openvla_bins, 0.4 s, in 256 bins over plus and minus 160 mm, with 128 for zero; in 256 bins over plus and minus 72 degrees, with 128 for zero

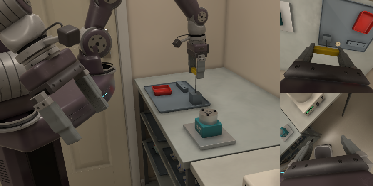R -95 46 489, 53 81 23, -33 45 -83, 94. L 228 -83 1117, 6 93 37, -20 -36 91, 75. Base. Camera 503, -7 -92 -38

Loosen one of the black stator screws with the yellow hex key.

128 128 128 128 128 128 255 132 112 122 128 128 128 176 128 128 128
